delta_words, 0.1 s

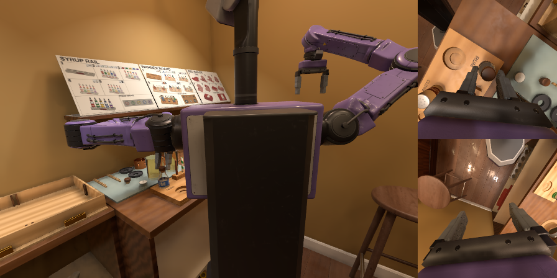R 437 3 828, 0 100 0, -100 0 7, 94. L -224 312 796, -9 94 -32, -96 0 28, 42. Base. Camera 428, -1 23 97, 100 4 0

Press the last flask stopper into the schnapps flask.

R right 0 L right 1 up 23 away 8 tipaway 7 ccw 4 tipright 2 B500500500
